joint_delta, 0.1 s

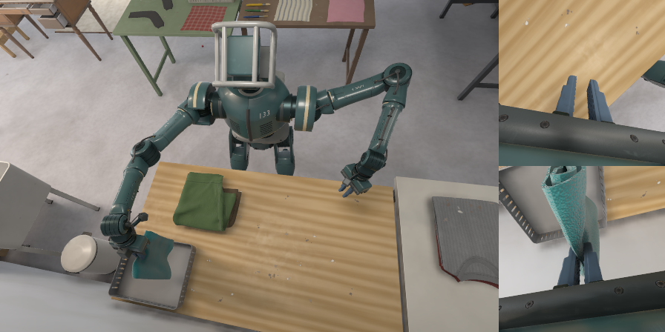R joints 96 30 -73 44 -106 90 14, 675 -323 1138, 31 -1 -95, 3 100 0, 8. L joints 37 117 -49 127 115 -53 -49, 314 398 1032, 25 -25 -94, -85 -52 -9, 18. Torso joints 439. Base. Camera 699 180 2035, -41 -17 -90, -15 98 -11

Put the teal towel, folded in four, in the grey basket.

R500501500502500500503498 L500501500501500500501500 B501467500
